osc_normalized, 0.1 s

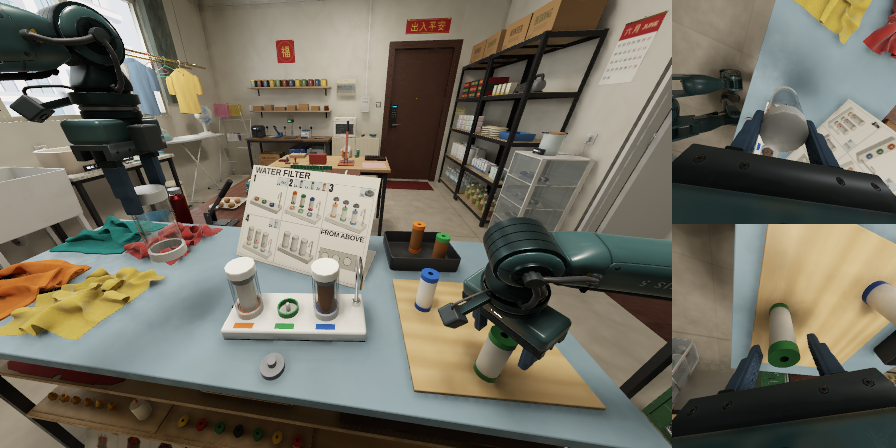R 332 -300 93, 11 -33 -94, 95 32 0, 63. L 494 269 298, 0 0 -100, 100 -4 0, 55. Base. Head -5 28. Camera 120 -8 432, 88 -8 -46, -9 -100 0

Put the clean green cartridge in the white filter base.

[0.000, 0.000, 0.000, 0.000, 0.000, -0.015, 0.58, 0.000, 0.000, 0.000, 0.000, 0.000, 0.000, 0.18, 0.000, 0.000, 0.000, 0.000, 0.000]
